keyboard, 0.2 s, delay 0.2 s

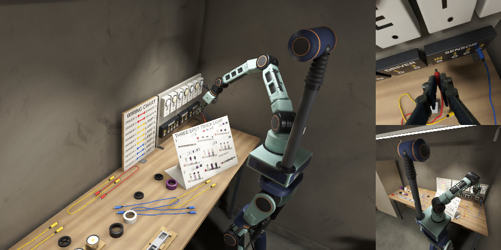R 168 883 1840, -41 88 24, 51 1 86, 11. Base. Camera 1036, 5 48 88, 99 -10 0

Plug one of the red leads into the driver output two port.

> a16 f15 s15 x11
